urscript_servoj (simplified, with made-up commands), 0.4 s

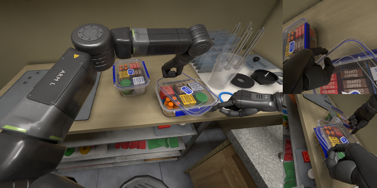R joints 93 67 -90 108 121 -50 -46, 448 -194 941, 6 19 -98, 25 95 20, 0, tips 33 78 95, 30 100 125, 5 40 64, -10 37 59, -22 38 54. L joints 107 8 -99 72 83 -98 112, 553 29 961, -18 -15 -97, -61 -76 23, 0, tips 33 -78 95, 30 -121 116, 6 -40 64, -10 -38 59, -22 -38 55. Torso joints 247. Base. Head 19 43. Camera 112 25 1335, 63 25 -74, 33 -94 -3
right: servoj([1.6260, 1.1632, -1.5700, 1.8862, 2.1065, -0.8773, -0.8037])
right: rq_move(255)
right: set_thumb([0.033, 0.078, 0.095])
right: set_index([0.030, 0.100, 0.125])
right: set_middle([0.005, 0.040, 0.064])
right: set_ring([-0.010, 0.037, 0.059])
right: set_little([-0.022, 0.038, 0.054])
left: servoj([1.8658, 0.1395, -1.7365, 1.2546, 1.4475, -1.7105, 1.9471])
left: rq_move(255)
left: set_thumb([0.033, -0.078, 0.095])
left: set_index([0.030, -0.121, 0.116])
left: set_middle([0.006, -0.040, 0.064])
left: set_ring([-0.010, -0.038, 0.059])
left: set_little([-0.022, -0.038, 0.055])
set_torso([0.247])
set_base([0.000, 0.000, 0.0000])
set_head([0.3399, 0.7505])

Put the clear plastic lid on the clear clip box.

right: servoj([1.5804, 1.0862, -1.5337, 1.6769, 2.2203, -0.9706, -0.9251])
right: set_thumb([0.033, 0.079, 0.095])
right: set_index([0.029, 0.110, 0.122])
right: set_little([-0.021, 0.038, 0.054])
left: servoj([1.8758, 0.2662, -1.7326, 1.5304, 1.4228, -1.6837, 2.1177])
left: set_index([0.029, -0.110, 0.121])
left: set_middle([0.006, -0.040, 0.065])
left: set_ring([-0.009, -0.038, 0.060])
left: set_little([-0.022, -0.038, 0.054])
set_torso([0.249])
set_base([0.000, 0.000, -0.0001])
